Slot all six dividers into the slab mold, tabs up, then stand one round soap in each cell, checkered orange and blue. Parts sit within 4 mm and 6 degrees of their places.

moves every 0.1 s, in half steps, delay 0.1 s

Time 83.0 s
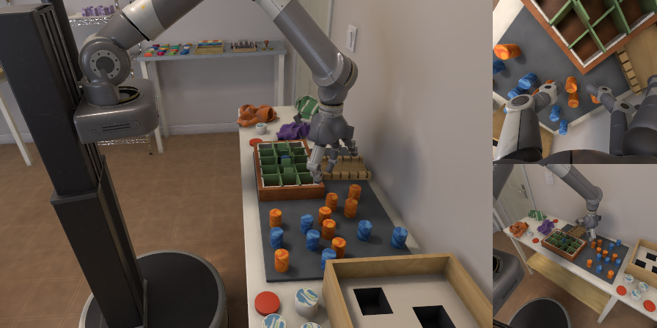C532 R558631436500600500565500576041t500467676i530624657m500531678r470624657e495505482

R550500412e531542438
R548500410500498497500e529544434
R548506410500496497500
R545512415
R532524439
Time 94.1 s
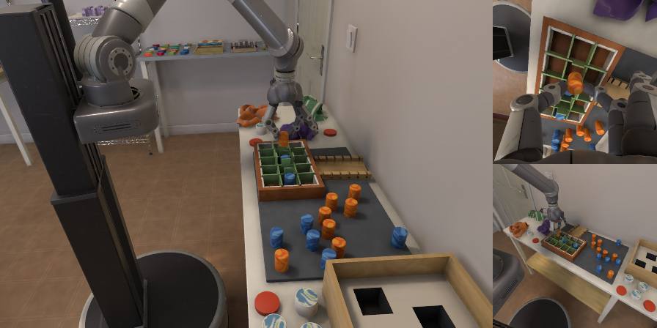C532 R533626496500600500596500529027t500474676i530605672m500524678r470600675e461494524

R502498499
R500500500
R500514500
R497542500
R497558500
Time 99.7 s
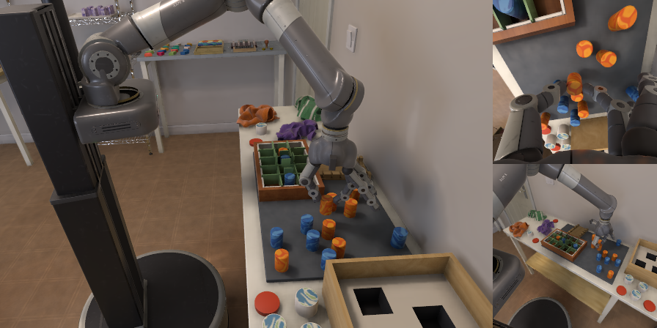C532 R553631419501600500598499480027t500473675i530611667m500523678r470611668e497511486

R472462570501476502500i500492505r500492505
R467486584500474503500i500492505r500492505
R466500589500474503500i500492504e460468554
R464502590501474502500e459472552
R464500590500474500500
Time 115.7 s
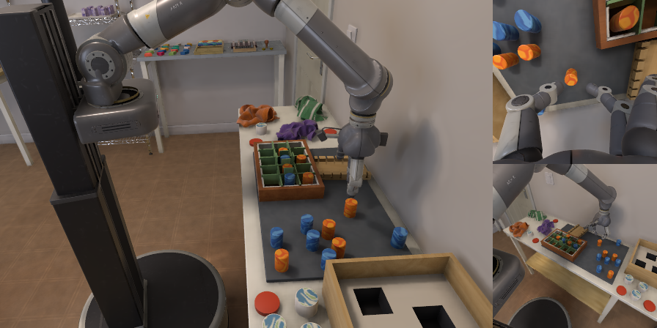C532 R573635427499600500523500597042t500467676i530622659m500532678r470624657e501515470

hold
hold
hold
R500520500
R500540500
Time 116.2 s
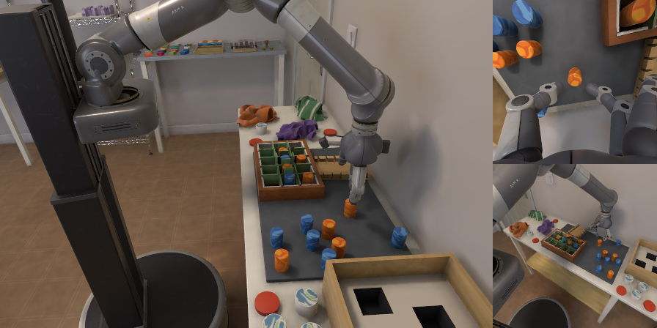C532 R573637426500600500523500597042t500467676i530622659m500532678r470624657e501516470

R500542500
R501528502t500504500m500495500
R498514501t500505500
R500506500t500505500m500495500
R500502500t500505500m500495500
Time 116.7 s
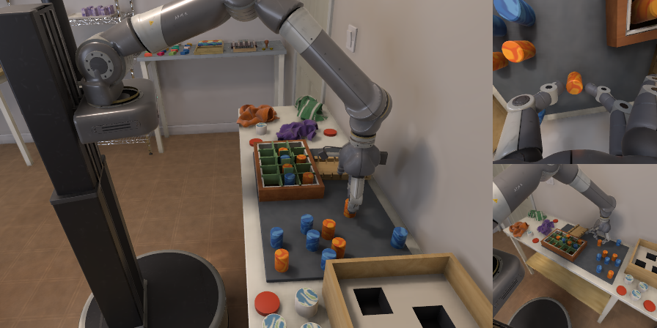C532 R573645427500600500523500597035t500470676i530622659m500528678r470624657e503520469

Rt500505500m500495500
Rt500505500m500499500
Rt500502499i500502498m500495498r500499501
R500496500t500504498i500499501m500490496r500496504
R500480500t500506497i500494505m500486495r500493506
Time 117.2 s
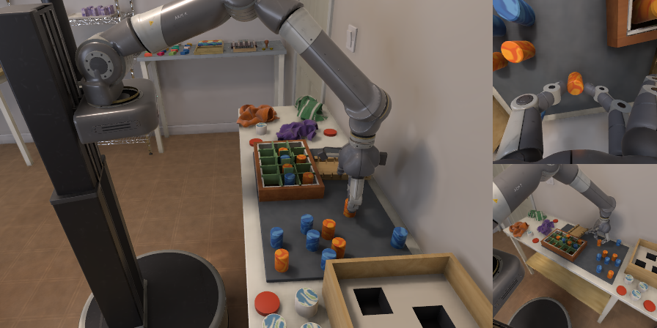C532 R573646427500600500523500597029t500473676i530622660m500526678r470624657e503520469

R500458500i500491507m500488497r500492506
R498432501500498500500t500507498i500491507m500489497r500492506e483462510
R492416503500494500500i500492506r500492506e475448513
R466424518500486500500i500493505r500492505e464432519
R439442532501480502500i500496503r500492505e454424526
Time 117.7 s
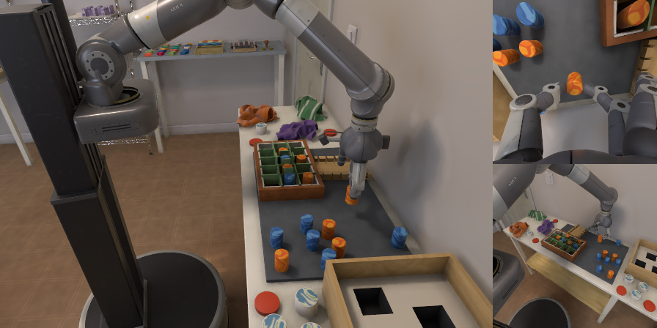C532 R572629427501600500519500598028t500473675i530611668m500524678r470613666e497507472

R423470544501476502500r500492505
R414492548498474501500r500492505
R409502549500474503500r500492505
R409500549501474502500r500491504
R409500549501474502500
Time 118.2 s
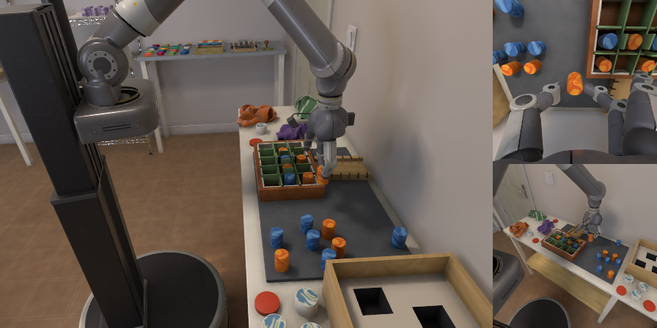C532 R549624440501600500495500600028t500473675i530608670m500524678r470600674e482488477

R411500550500476503500
R411500550500476503500e450458517
R415502547500478500500e452462515
R432508535500486500500e466476508
R453514524500492503500
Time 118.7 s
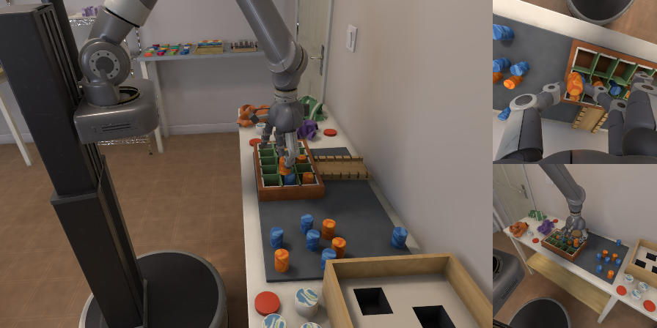C532 R525624453502600500473501596028t500473675i530608670m500524678r470595676e469477480

R478510511
R494504505
hold
hold
R502530499
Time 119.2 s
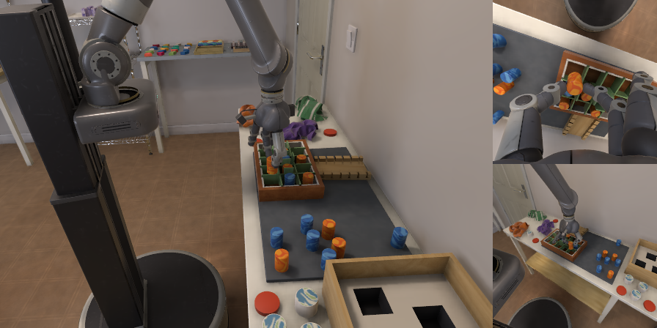C532 R520626455500600500471501596028t500473675i530608670m500524678r470595676e468476481

R499558498
R499560498
R500544500
R498528501
R500516500t500505499m500492498
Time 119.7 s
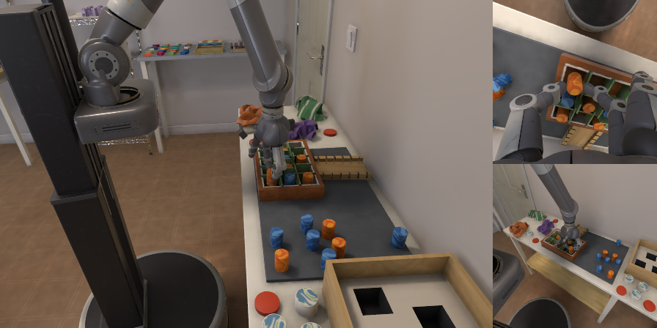C532 R520639455500600499471500596028t500473675i530608670m500524678r470595676e478484479

R502508499t500502499m500497499
Rt500499500m500501500
R500500500t500498500m500502500
Rt500497500m500502500
hold
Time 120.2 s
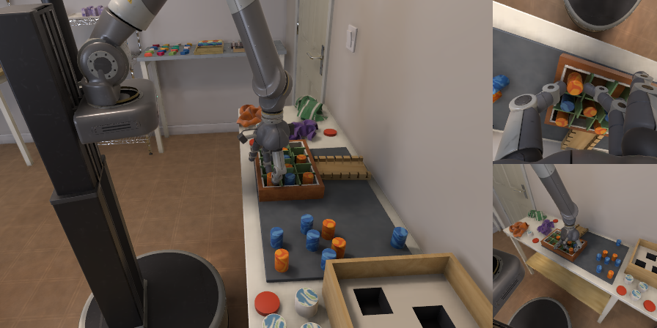C532 R520640455500600500471500596032t500472676i530608670m500526678r470595676e478484478

Ri500503498m500502500r500505498
R500496500i500508494r500515492
R500476500i500507495r500517491
R499454496t500497500i500506496m500503500r500516490
R498456477i500505496m500503500r500514490e474476499
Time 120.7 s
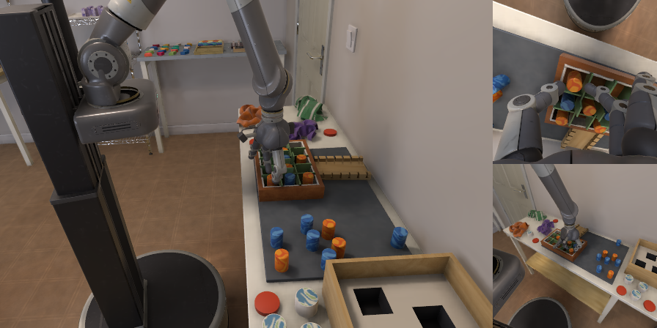C532 R520637455500600500471500596036t500470676i530613667m500528678r470610668e475481478

R500470456500498500500i500505496r500512491e488488484
R503486429500494500500i500505496r500509493e501496464
R503496409500492500500i500505496
R501498403500490500500i500505496r500502498
R500500401500488500500i500505496
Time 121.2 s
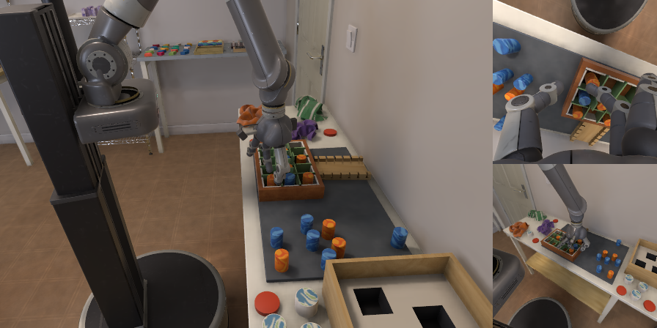C532 R520631437501600500466500594041t500467676i530619662m500531678r470624658e475480468

R501500403500488500500i500505495e503506419
R499500404500490500500i500504496e493506406
R500500401500490500500i500504496e488508405
R500500401500490500500i500503497e486510406
R502498402500490500500e481512410
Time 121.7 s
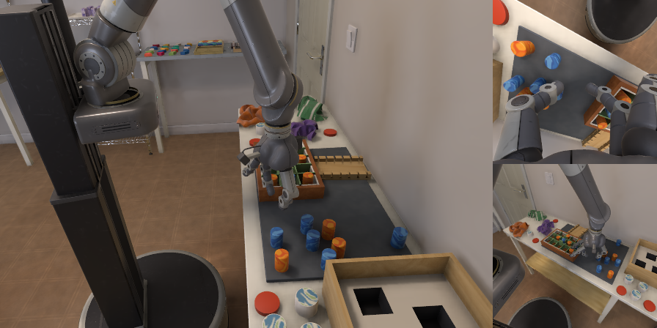C532 R520631410500600500456500590041t500467676i530620661m500531678r470624657e473482443

R501500403499490498500e477518410
R500508406499490498500i500503497e475524412
R501514413500490500500i500503497e478528415
R501524437500494500500i500503497e488530432
R502532462i500503497e495528452
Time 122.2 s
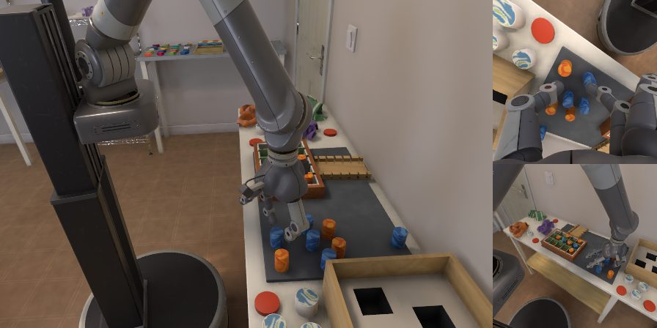C532 R521633384500600501447499585041t500467676i530618663m500531678r470624657e468490420

R499522486i500503497e498516477
R500506497e499504496
Ri500505496e500498503
Ri500506495
R500504500
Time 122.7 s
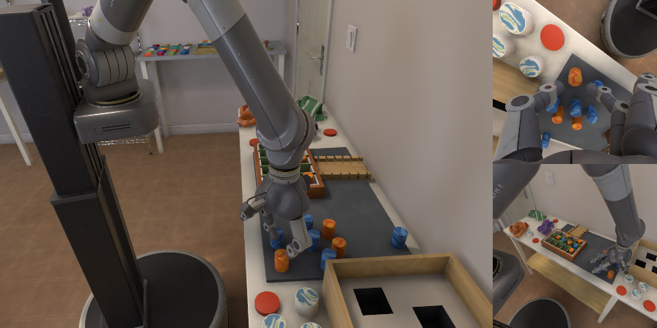C532 R521637381500600500447500585041t500467676i530617664m500531678r470624657e468492416

R498520501i500505496e501512487
R498536501i500505496e502522476
R500538500i500505496e503522478
R500530500t500504500i500503497m500496500e504518482
R500516503t500510500m500495500e498510487
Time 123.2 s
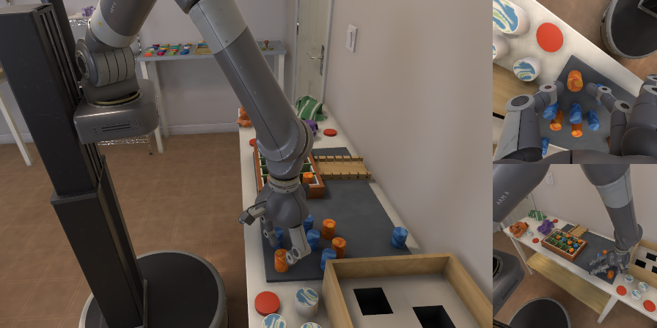C532 R521644381500600500447500585041t500467676i530623659m500531678r470624657e469497412

Rt500504500m500495500e496504491
R500500500t500504500m500495500
Rt500504500m500495500
Rt500501500m500497499
Rt500504499i500497503m500494498r500497503
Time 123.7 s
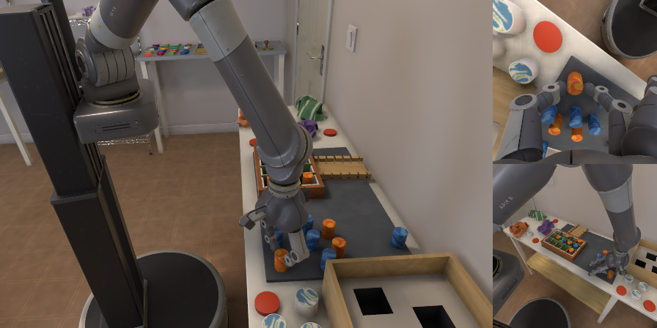C532 R521646381500600500447500585029t500473676i530624657m500525679r470624657e468497410

R500498500t500507498i500493506m500489496r500493506
R500482500m500489496r500493506
R500460500t500508497i500492506m500488496r500492506
R498436501i500492506r500492506
R498420507i500492506r500492506
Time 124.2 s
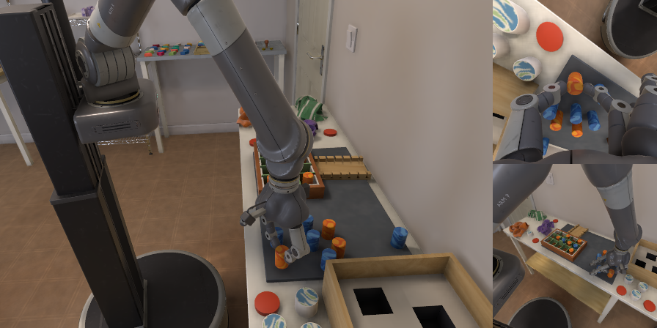C532 R521639381500600500447500585027t500474676i530616664m500524678r470616664e465492413

R499422533500502500500i500492505r500492505
R500440562500506500500i500492505r500492505
R500466584500506500500i500492505r500492505
R498490593501506502500i500492505r500492505
R499500597501508502500r500492504
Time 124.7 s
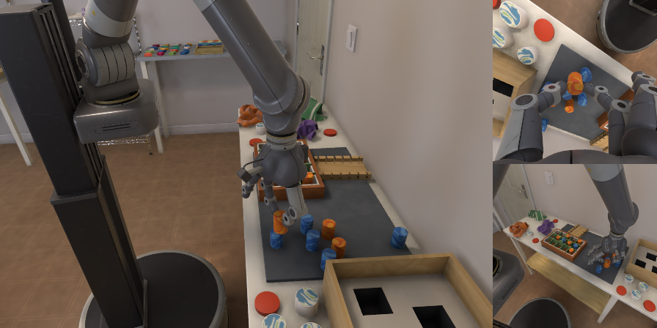C532 R520624396501600500451501587027t500474675i530604672m500524678r470604672e460480425

R499502600501508502500
R499500600501508502500
R498500598500508500500r500497501
R499500597500508500500
R500500599501506502500
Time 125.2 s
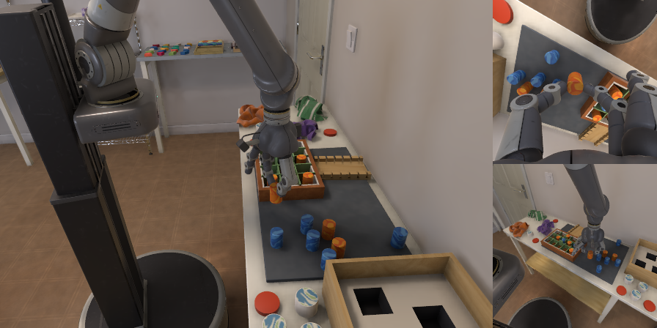C532 R520624424501600499458501591027t500474675i530600675m500524678r470596676e462475439

R499498600501506502500
R498500598502508499500
R499500597502508499500
R498500598501506502500
R499500600501506502500
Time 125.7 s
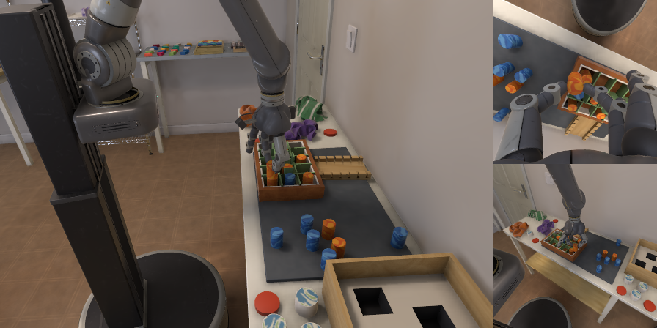C532 R519624451500600500465500593027t500474675i530600675m500524678r470595676e464473453

R499500600502508499500
R499500597502508499500
R499500590500506500500
R500508572
R499514550
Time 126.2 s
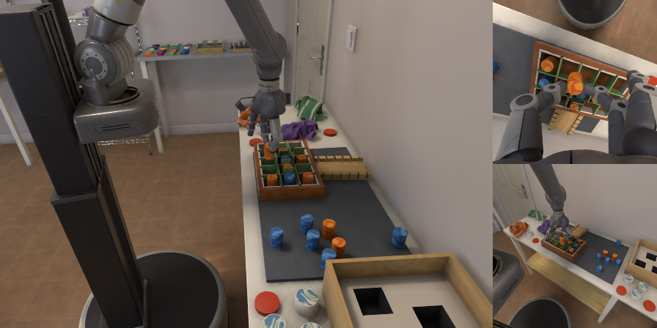C532 R519624478500600499471501596027t500474675i530600675m500524678r470595676e466473466

R498510524
R499502506
hold
hold
R502530499
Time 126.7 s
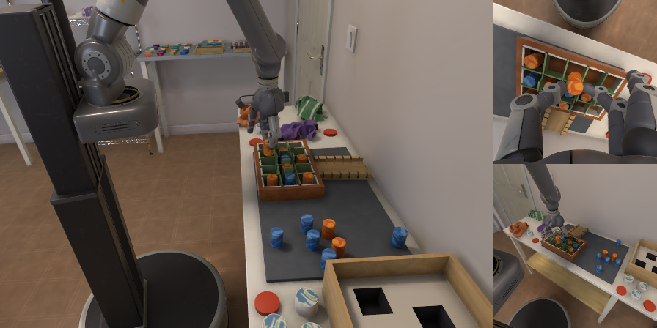C532 R519626482500600500470500596027t500474675i530600675m500524678r470595676e467474467

R502558499
R502558499
R500544500
R497528500
R500516500t500506499m500491498
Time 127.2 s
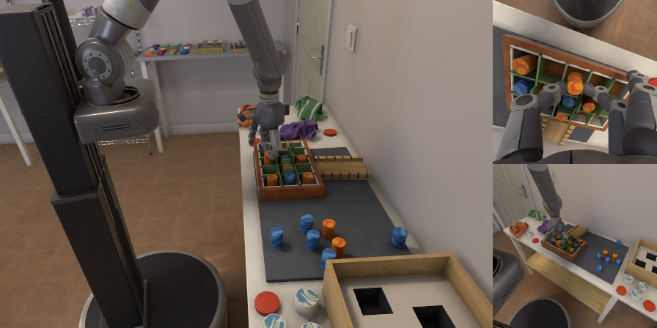C532 R519639482500600500470500596027t500474675i530600675m500524678r470595676e477482469

R500508500t500502499m500497499
R500504500t500499500m500501500
Rt500498500m500502500
Rt500497500m500502500
hold
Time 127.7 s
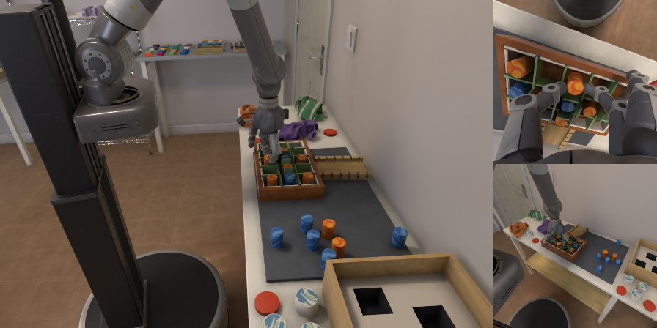C532 R519640482500600500470500596031t500472676i530600675m500527678r470595676e478482469

Ri500503498r500504498
R500496500t500498500i500514491m500501500r500515492
R500476500i500515491r500520488
R499454496t500496500i500516489m500504500r500519488e466472498
R498456474i500512490r500515489
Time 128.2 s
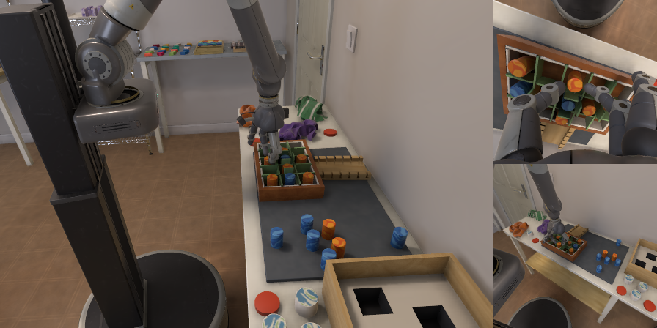C532 R519637482501600500470500595035t500470676i530613667m500528678r470610668e474479469

R498470447i500509493r500510493
R501486417i500507494m500501500r500507495
R503496399
R501498393r500501499
R501500393r500501499
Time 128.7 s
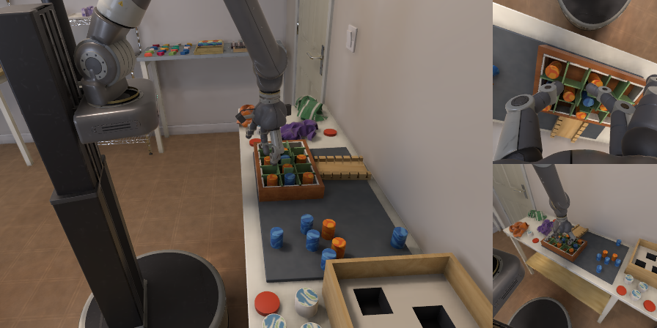C532 R519631462500600500470500596042t500467676i530624657m500531678r470623658e469476455

R500500391r500502498
R498500392
R499500394
R501500393r500503497
R501500393
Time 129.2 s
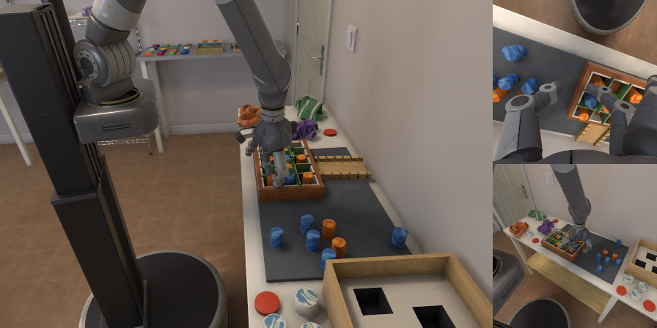C532 R519631432500600500470500595042t500467676i530624657m500531678r470623659e466479438

R501500393
R501506396
R500512401
R499524427
R500532456
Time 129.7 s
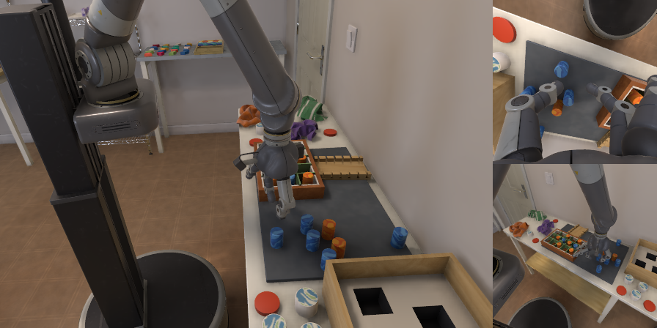C532 R519633404500600500470500596042t500467676i530624657m500531678r470622659e465485423

R501524482
R502508496
hold
hold
R498520501
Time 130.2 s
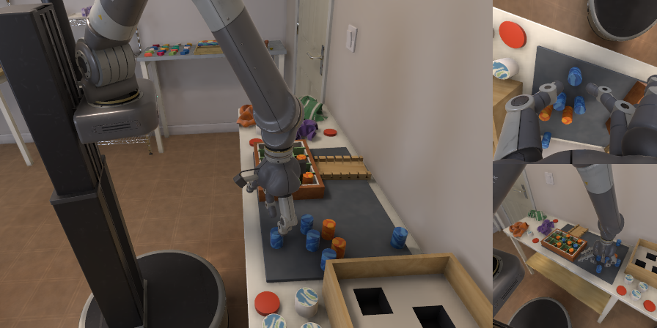C532 R519637400500600500470500596042t500467676i530624657m500531678r470622659e466487421

R497540500
R497540500
R500528500t500504500m500495500r500502498
R500514500t500510500
R498506501m500495500
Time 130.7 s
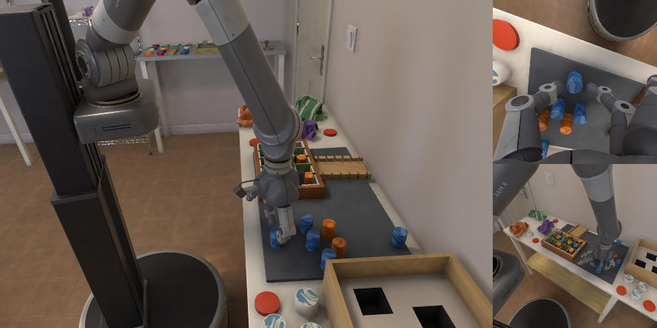C532 R519645400500600500470500596038t500468676i530624657m500529678r470622659e470492419

Rt500505500m500495500
Rt500499500m500499500
Rt500502499i500499501m500495498
Rt500505498i500494505m500491497r500499500
R500498500t500508497i500493506m500488496r500495504e503498508
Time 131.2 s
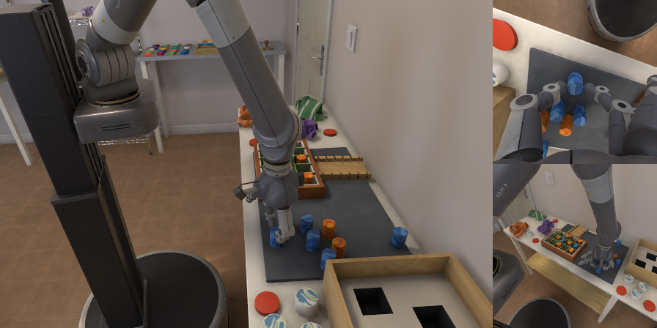C532 R519646400500600500470500596029t500473676i530624658m500526678r470621660e471492419

R500482500t500508498i500492506r500492506
R501460502i500492506r500494505
R500434500i500492506r500496503
R501418504i500492505r500499501
R507424530500496500500i500492505r500498501
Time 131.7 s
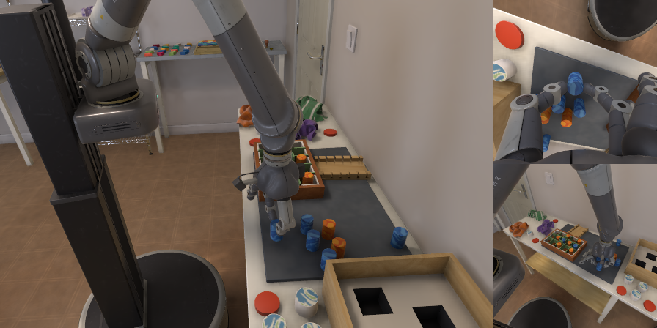C532 R519635400501600500470501596027t500474675i530612667m500525678r470610669e464484424

R515442558501494502500i500492505
R523468580501492502500i500492505
R527490592500490500500i500492505
R525500596500488500500
R527500594500488500500
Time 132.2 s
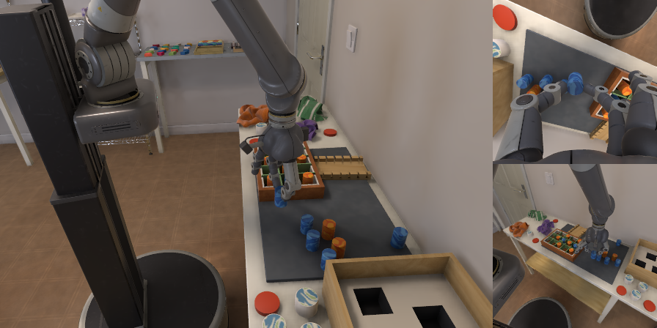C532 R524624419501600500463500593027t500474675i530600674m500525678r470603673e464478435

R527500594500490500500
R526500597501490502500
R525498596501490502500
R527498594500490500500
R527500594502490499500
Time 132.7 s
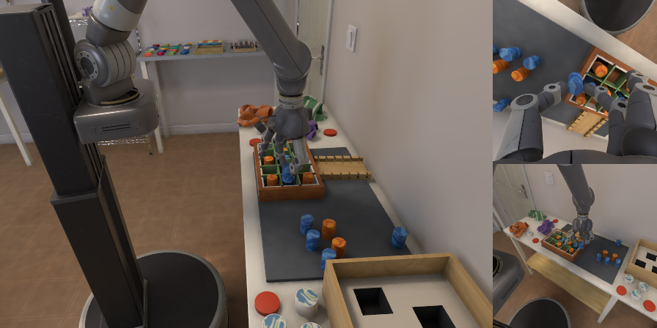C532 R532624446500600500454500589027t500474675i530598675m500525678r470603673e470478447

R525500596502490499500
R525500596500490500500
R525500596500490500500
R527500594502488499500
R527500594502490499500
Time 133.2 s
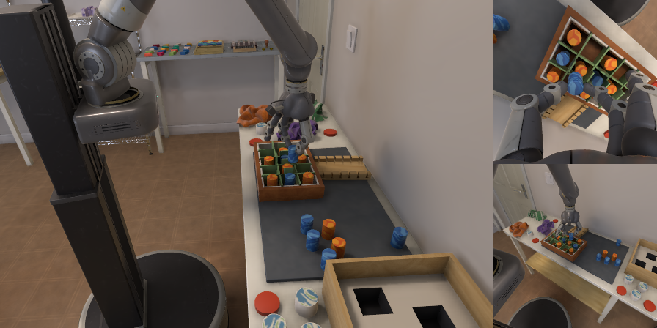C532 R539624473500600500446500584027t500474675i530598675m500525678r470603673e476481458

R526500593500492500500
R525502588500492500500
R519508570
R513512548502498499500
R507508522
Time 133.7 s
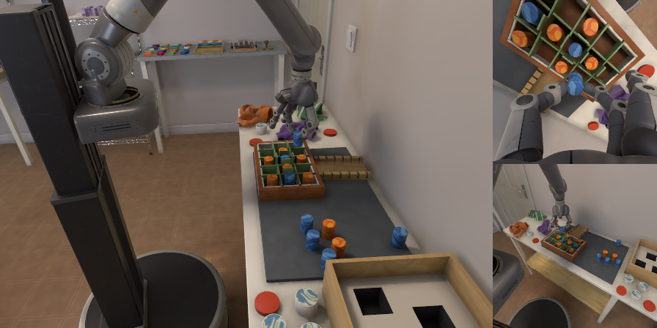C532 R545625495500600500440500580027t500474675i530598675m500525678r470603673e482486468

hold
hold
R499500498
R500506500
R502532499
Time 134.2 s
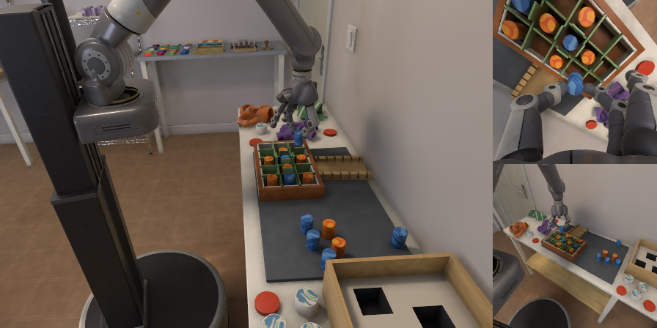C532 R546626497500600501440500580027t500474675i530598675m500525678r470603673e482487468

R502556496
R500558497
R500544500e519524516
R500528500e511514515
R500516500499500498500t500505498m500492498r500504498e506508505
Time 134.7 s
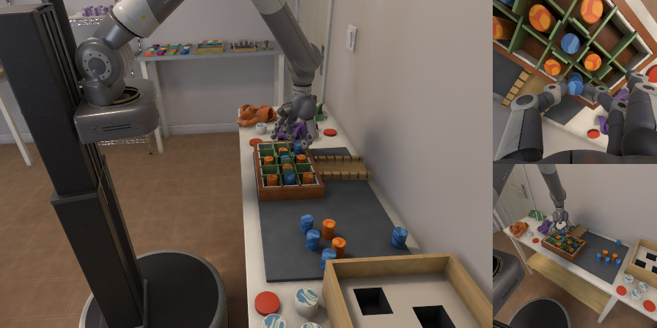C532 R546639497500600500440500580027t500474675i530598675m500525678r470603673e488494471

R499508498t500502499m500497499r500501499
R500504500t500499500m500501500r500499500
Rt500498500m500502500r500499501
R500500500t500497500m500503500
Rm500502500
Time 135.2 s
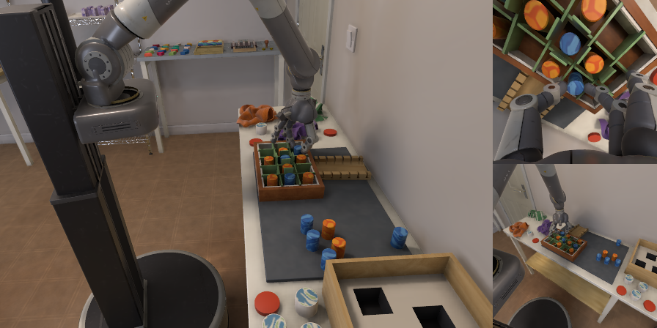C532 R546641497501600500440500580031t500473675i530598675m500527678r470604673e489495471

Rt500497500i500508496m500501500r500505497
R500496500i500515491r500512492
R500474500i500514491r500509493
R499452496t500496500i500511492m500503500r500513490
R496454478500502500500i500511492
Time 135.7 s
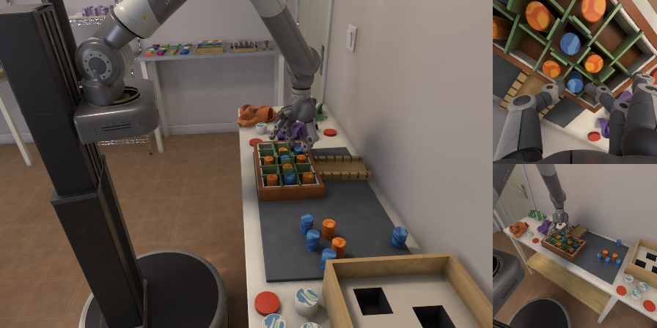C532 R546637497501600500440501580036t500470676i530612668m500529678r470611668e486491470

R496470454501506502500i500511491r500509493
R496486426501522502500r500505496
R494496408500536500500i500505496r500505496
R494498403500544500500
R492500401500548500500
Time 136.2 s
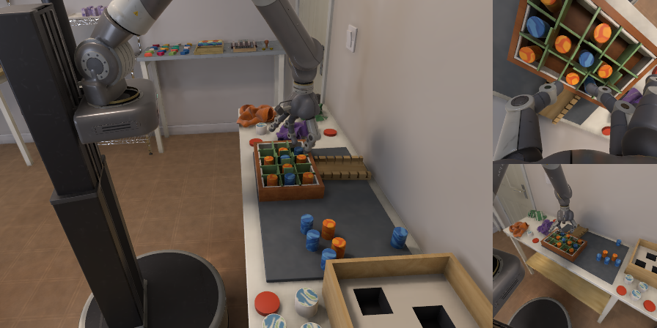C532 R545631479501600500457500590042t500466676i530624658m500531678r470622659e482486461

R492502401498548501500
R494500400498548501500
R495498402500548500500
R492498401500548500500
R492500401500546500500
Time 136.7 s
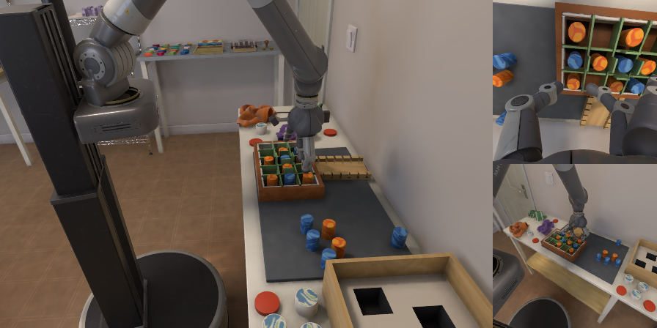C532 R543631451500600500503500600042t500466676i530624657m500531678r470624657e479486451

R494500403500546500500
R492500401500548500500
R492502401500548500500
R495506405500544500500
R494514410498538501500
